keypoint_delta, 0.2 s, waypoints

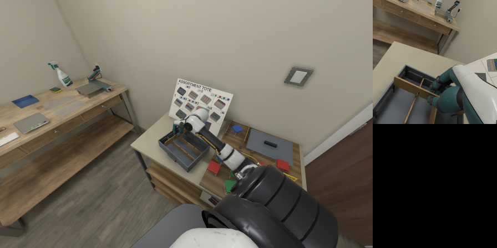R -54 578 504, -21 97 -12, -68 -5 73, 0, tips 16 39 124, 24 52 126, 7 53 125, -10 43 56, -22 42 51. Base. Head -40 43. Camera 661, 0 69 72, 100 -1 0

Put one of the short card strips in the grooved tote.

R497509497507502500501501507t502512496i498494498m499495498r500500500l500500500
